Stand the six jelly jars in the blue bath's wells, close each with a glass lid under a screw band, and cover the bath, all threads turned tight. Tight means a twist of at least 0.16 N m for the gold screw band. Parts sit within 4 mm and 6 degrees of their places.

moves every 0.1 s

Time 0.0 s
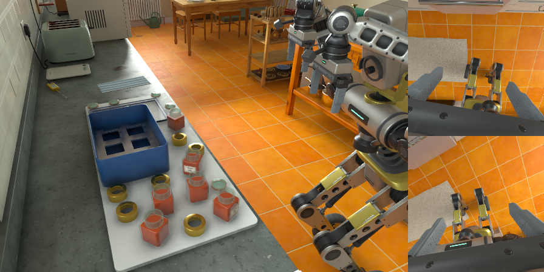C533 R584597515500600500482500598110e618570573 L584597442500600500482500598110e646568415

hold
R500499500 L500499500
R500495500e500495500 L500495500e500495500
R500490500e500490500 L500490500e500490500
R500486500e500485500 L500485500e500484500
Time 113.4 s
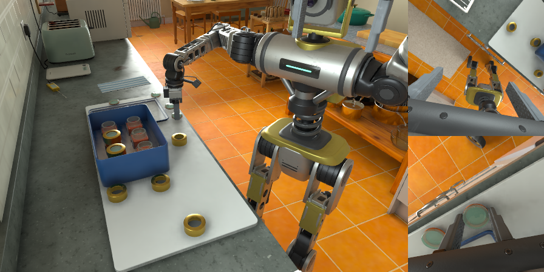C533 R473648515500600500509500400042e519584570 L553536374500600500425500567110e618507390

R499480498
R496466496500495500500e494500498
R491455492501488500500e485501497
R482454485500483500500
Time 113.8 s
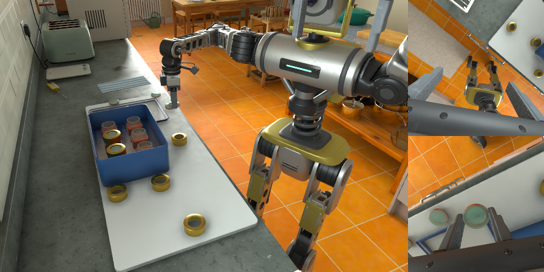C533 R470632512500600500520500402042e516584569 L553536374500600500425500567110e618507390

R475458480500481500500
R469467474500480500500e452483482
R465475470500480500500
R461483467500480500500
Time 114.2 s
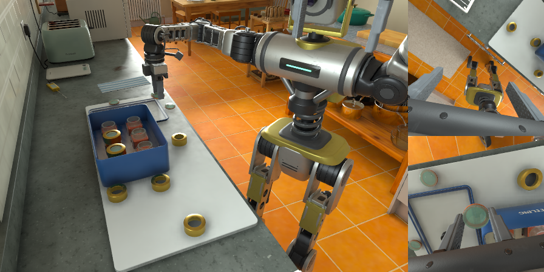C533 R457619501500600500547500412042e497578562 L553536374500600500425500567110e618507390

R459489466500480500500
R459494466500480501500
R459498466500480501500
R459500466500481501500
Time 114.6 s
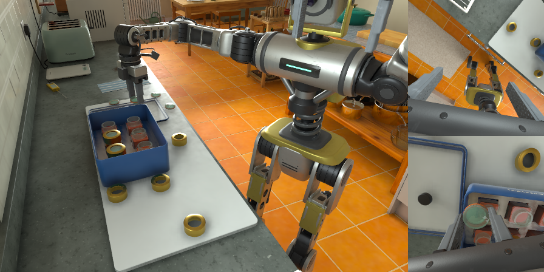C533 R440617486501600500571500429042e480574548 L553536374500600500425500567110e618507390

R458502466500481501500
R459504467500480501500
R462507469499480501500
R471511477499483501500
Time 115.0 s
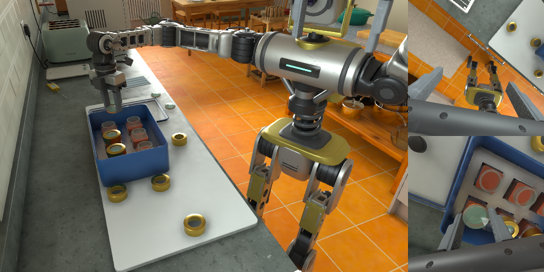C533 R424619472501600500588499452042e468572531 L553536374500600500425500567110e618507390

R480514485500486501500
R489511494500492501500
R496505498500497501500
hold
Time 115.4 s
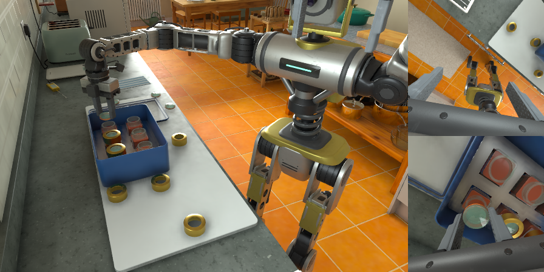C533 R420622470500600500592500462042e465573526 L553536374500600500425500567110e618507390

hold
hold
hold
R500508501
R500516501
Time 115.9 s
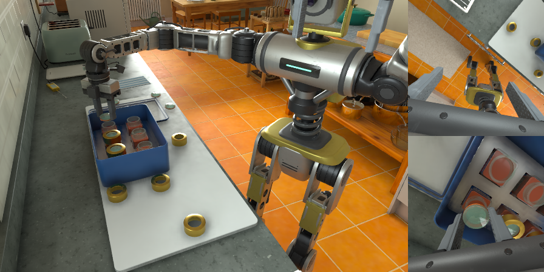C533 R420625470500600500592500461042e465573526 L553536374500600500425500567110e618507390

R500517501
R500512500
R500508500
R500505500
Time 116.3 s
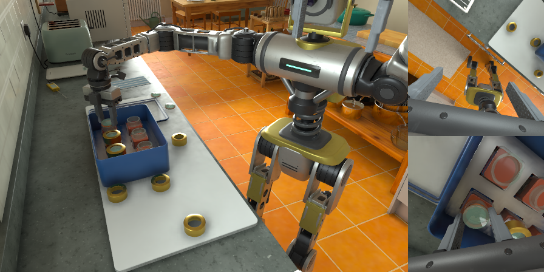C533 R420629470500600500592500461042e465574526 L553536374500600500425500567110e618507390

R500503500
hold
hold
R500501500500500499521
hold
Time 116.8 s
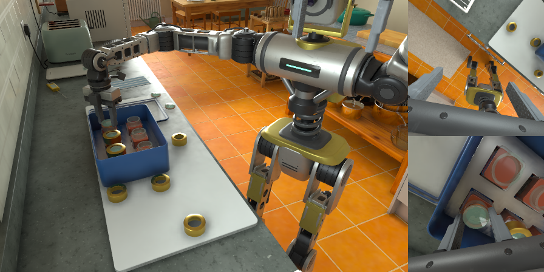C533 R420630470500600500592500461042e465574526 L553536374500600500425500567110e618507390

R500501500500500500500
hold
hold
hold
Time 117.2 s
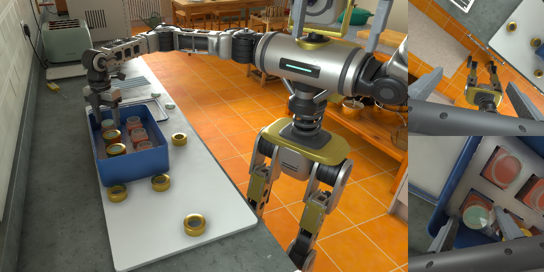C533 R420630470500600500592500461063e465574526 L553536374500600500425500567110e618507390

R502494500
R505485500
R515477500
R531475501
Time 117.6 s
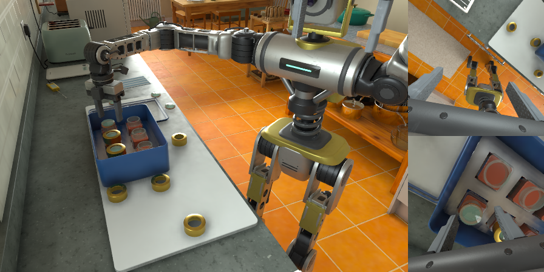C533 R424623470500600500592500461063e466573528 L553536374500600500425500567110e618507390

R543479501
R549486501
R551492501
R552497501
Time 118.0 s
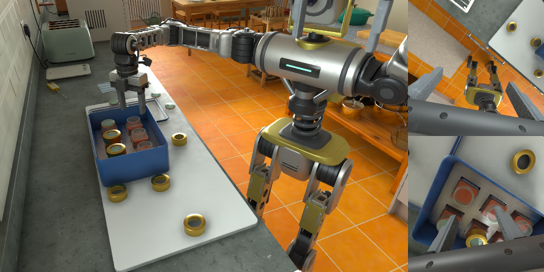C533 R445618470499600500592501461063e471573536 L553536374500600500425500567110e618507390

R553501501
R552505501
R551511501
R548519501
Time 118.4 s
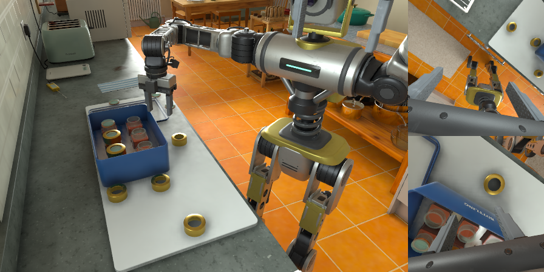C533 R467621471499600500592501461063e475573542 L553536374500600500425500567110e618507390

R541528501
R531536501
R519536500
R510530500
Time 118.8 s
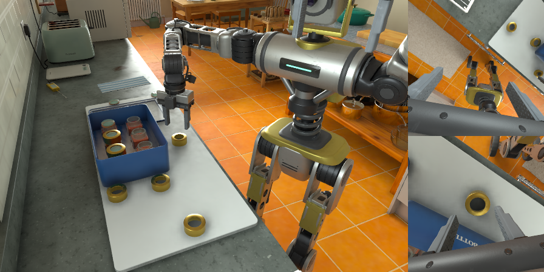C533 R478635471500600500592500461063e476574543 L553536374500600500425500567110e618507390

R504519500
R501508500
hold
hold
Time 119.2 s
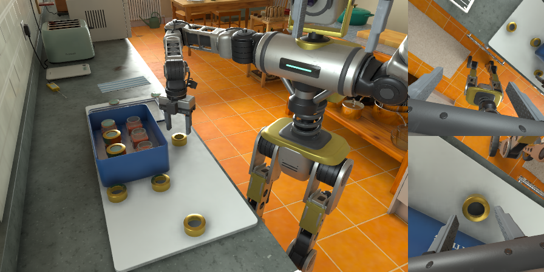C533 R479639471500600500592500461063e475575543 L553536374500600500425500567110e618507390

R500512499
R500522499
R500523500
R499516500
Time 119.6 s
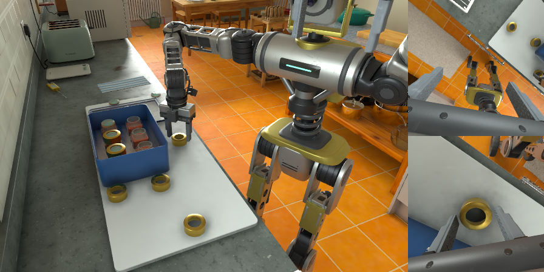C533 R479645471500600500592500461063e474576542 L553536374500600500425500567110e618507390

R499510500
R500506500
hold
hold
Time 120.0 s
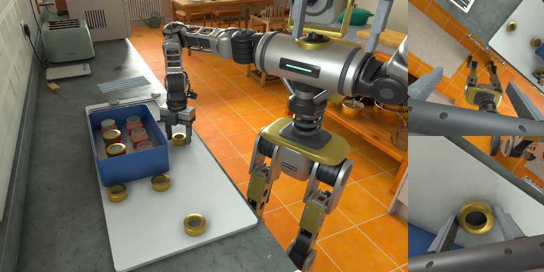C533 R478649471500600500592500461063e474576541 L553536374500600500425500567110e618507390

R500500500
hold
R500500500500500500460
R500500500500500500460
R500500500500500500460
R500500500500500500490
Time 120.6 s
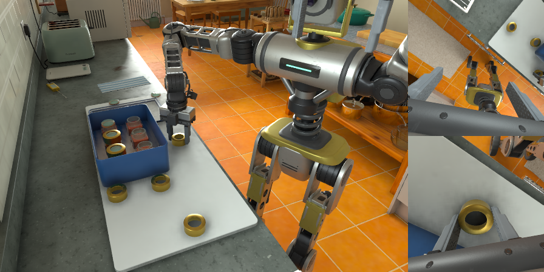C533 R478649471500600500592500461053e474576541 L553536374500600500425500567110e618507390

R500498500500500500490
R500489500500500500490
R499478500500499500500
R496465500500494500500
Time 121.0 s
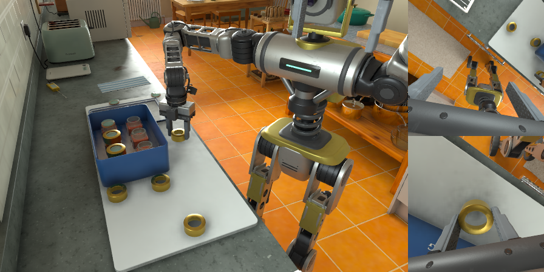C533 R478642471500600500593500463053e475576542 L553536374500600500425500567110e618507390

R492456500500489500500
R486453500500485500500
R480455499501483500500
R472460499501482500500
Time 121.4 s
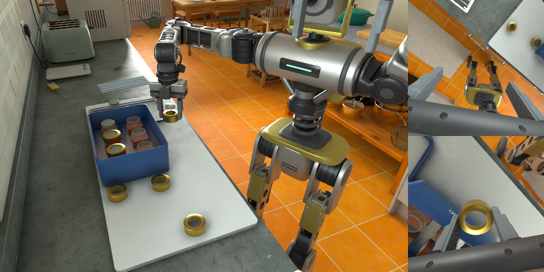C533 R473625471500600500598500481053e475574543 L553536374500600500425500567110e618507390

R464467499500482500500
R457476499500483500500
R453485499500483500500
R451493498500483500500
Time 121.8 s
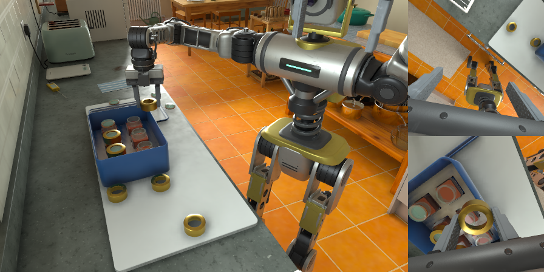C533 R453613471501600500600499510053e473573539 L553536374500600500425500567110e618507390

R450499499500482501500
R449503499500482501500
R449505499500482501500e489498481 Le500500500
R452509499500483501500
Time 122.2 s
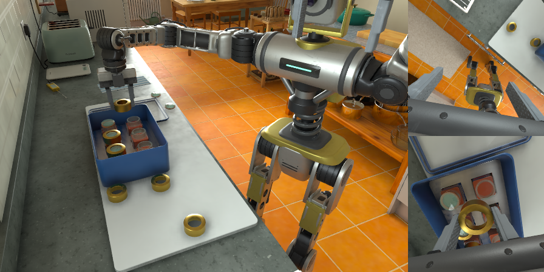C533 R432614470501600500594499535053e468573532 L553536374500600500425500567110e618507390

R456511499500483501500
R468515499501485501500
R480516499500488501500
R491511500
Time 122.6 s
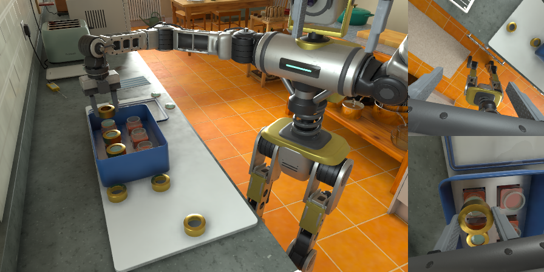C533 R420620470501600500585499553053e465574525 L553536374500600500425500567110e618507390

R497504500500498501500
hold
hold
R500511500
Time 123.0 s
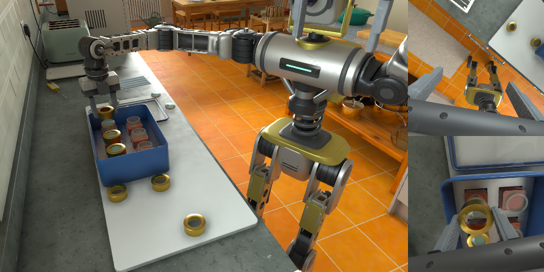C533 R420621470500600500585500553053e465574525 L553536374500600500425500567110e618507390

R501521500
R501521500
R500514500
R500509500
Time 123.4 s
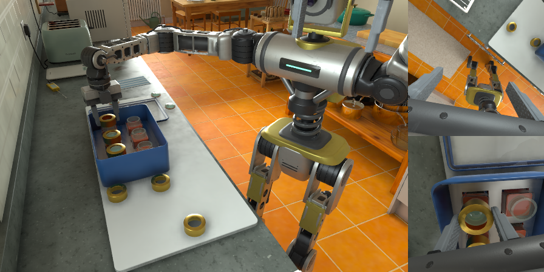C533 R420629470500600500585500553053e465576526 L553536374500600500425500567110e618507390

R500507500
hold
hold
hold
R500502500
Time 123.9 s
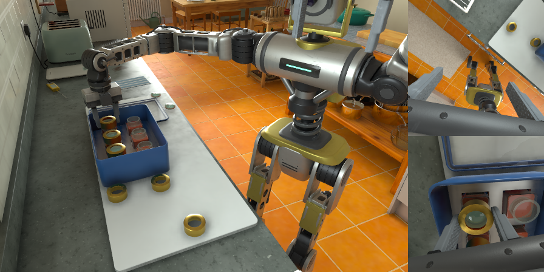C533 R420630470500600500585500553053e465576526 L553536374500600500425500567110e618507390

R500504500500504500500
R500504500500522500500
R500503500500542500500
R500503500500553500500
